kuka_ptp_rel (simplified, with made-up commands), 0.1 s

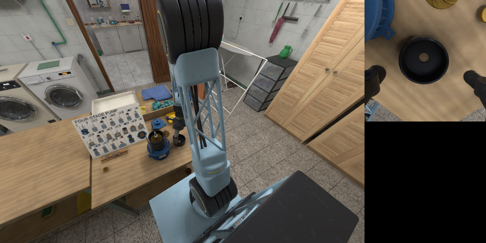R joints -1 20 -17 136 21 25 17, 494 -102 899, 3 4 -100, 63 -78 -1, 117, tips 0 -71 176, 30 125 157, 0 69 178, -30 125 157. Torso joints 480. Base. Camera 9 163 1631, 58 -35 -73, -51 -86 0

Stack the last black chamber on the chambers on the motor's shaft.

PTP_REL {A1 0.66, A2 0.81, A3 0.71, A4 0.12, A5 0.85, A6 -0.93, A7 -0.86}
GRIP(117.7)
